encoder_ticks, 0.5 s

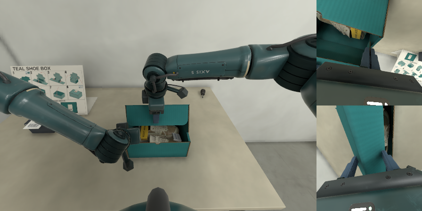R joints 105 13 -103 92 -91 75 -14, 492 10 224, 26 3 -96, -96 -6 -27, 67. L joints 105 27 -131 130 -151 77 128, 454 118 152, 76 3 -65, -7 100 -4, 2. Torso joints 422. Base. Head 0 39. Camera 115 0 561, 78 0 -63, 0 -100 0
3242,2193,873,3093,1018,2903,1888,67,3248,2356,560,3527,335,2929,3499,2,422,0,0,2048,2047,2491

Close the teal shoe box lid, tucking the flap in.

3276,2209,897,3138,1046,2937,1912,66,3248,2352,562,3526,339,2937,3501,0,422,0,0,2048,2047,2491
